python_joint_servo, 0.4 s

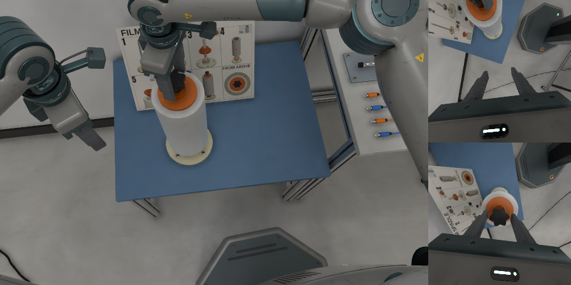R joints 111 -10 -101 68 -65 85 12, 579 188 422, 0 0 -100, -89 45 0, 66. L joints 124 65 -102 118 111 -100 -13, 473 369 476, 0 0 -100, -92 -39 0, 66. Torso joints 662. Camera 180 165 1096, 33 -5 -94, -19 -98 -1
right.servo_j([1.939, -0.178, -1.761, 1.190, -1.140, 1.480, 0.214])
right.gripper.move(0.066)
left.servo_j([2.165, 1.131, -1.785, 2.067, 1.940, -1.739, -0.230])
left.gripper.move(0.066)
torso.move(0.662)

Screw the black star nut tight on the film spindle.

right.servo_j([1.884, -0.170, -1.675, 1.194, -1.232, 1.543, -0.724])
